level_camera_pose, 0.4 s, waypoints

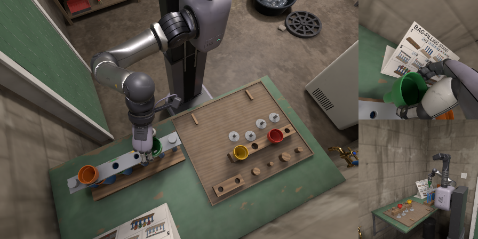R -100 540 121, 1 100 0, -13 0 -99, 52, tips 13 7 104, 20 72 105, 5 71 105, -8 36 47. Base. Camera 869, -3 93 36, 100 3 0
R475635280501600500487500401052t500500500i500500500m500500500r500500500 B500500500

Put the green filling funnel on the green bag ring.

R446638274501600500464500407037t501519498i499491500m500491498
